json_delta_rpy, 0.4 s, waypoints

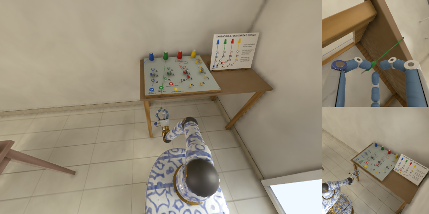R 623 66 632, 87 9 48, -15 -89 44, 24, tips 0 -20 133, 17 10 133, -17 10 132. Base. Head -6 51. Camera 15 143 1430, 62 -7 -78, -11 -99 0

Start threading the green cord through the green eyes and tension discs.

{"arm": {"position": {"x": 12.6, "y": 4.5, "z": 7.6}, "rotation": {"roll": 0.0, "pitch": 0.1, "yaw": 0.1}, "grip": 0.16, "thumb": {"thumb_x": 0.0, "thumb_y": 0.0, "thumb_z": -0.7}, "index": {"index_x": 0.0, "index_y": -0.1, "index_z": 0.1}, "middle": {"middle_x": 0.1, "middle_y": 0.0, "middle_z": 0.1}}, "base": {"forward": -0.1, "left": 0.0, "turn_left": 0.0}, "head": {"pan": 0.1, "tilt": 0.0}}
